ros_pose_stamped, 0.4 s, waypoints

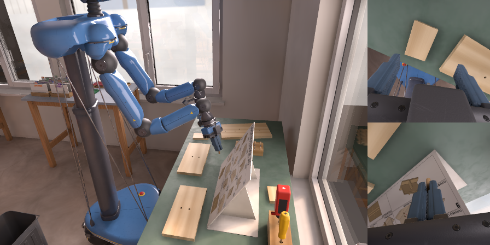R 574 -317 919, 27 -28 -92, 77 64 4, 6. L 524 -23 927, 0 0 -100, 0 -100 0, 94. Base. Camera 363 -1434 1648, 4 89 -46, 100 -7 -6
right_pose: {position: {x: 0.5738, y: -0.3171, z: 0.9189}, orientation: {x: 0.421, y: 0.885, z: -0.068, w: 0.185}}
right_gripper: {position: 0.0062}
left_pose: {position: {x: 0.5242, y: -0.0232, z: 0.9269}, orientation: {x: 1.000, y: 0.000, z: 0.000, w: 0.000}}
left_gripper: {position: 0.0940}
base: {forward: 0.0000, left: 0.0000, turn_left: 0.000}

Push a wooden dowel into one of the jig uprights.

right_pose: {position: {x: 0.4866, y: -0.4539, z: 0.9110}, orientation: {x: 0.604, y: 0.767, z: -0.133, w: 0.169}}
right_gripper: {position: 0.0000}
left_pose: {position: {x: 0.5241, y: -0.0234, z: 0.9269}, orientation: {x: 1.000, y: 0.000, z: 0.000, w: 0.000}}
